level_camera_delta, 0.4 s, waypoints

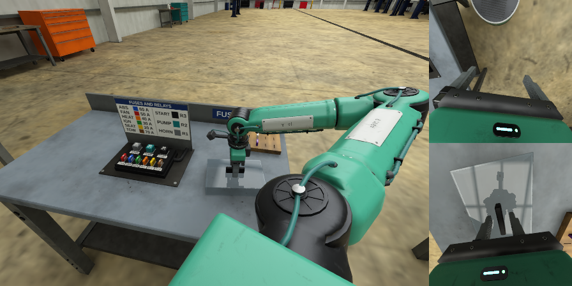R 77 512 508, -1 100 1, 3 0 100, 40. L -440 202 11, 0 100 0, -53 0 -85, 110. Base. Head -58 37. Camera 575, 0 61 80, 100 0 0

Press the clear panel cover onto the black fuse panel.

R500501501500500500460 L500500500500500500500
